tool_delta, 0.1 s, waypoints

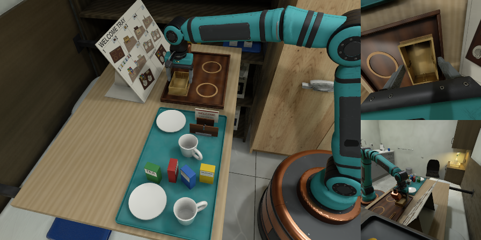R -27 674 848, 0 100 0, -98 0 21, 84. Camera 727, -3 74 67, 100 4 0

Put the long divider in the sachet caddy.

R520496470500500489500
